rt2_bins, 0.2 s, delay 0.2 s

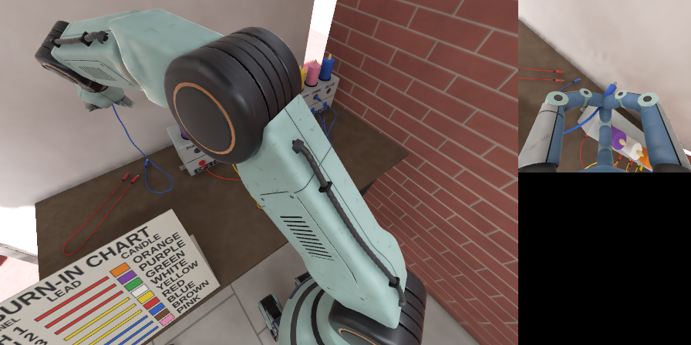R 680 300 357, 68 8 -73, 30 -94 17, 1, tips 0 -9 133, 4 3 130, -8 6 133. Base. Head -28 54. Camera 38 176 710, 52 -28 -81, -47 -88 0

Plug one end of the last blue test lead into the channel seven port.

0 116 131 169 137 119 138 255 128 126 130 131 130 132 125 130 132 128 128 128 128 128
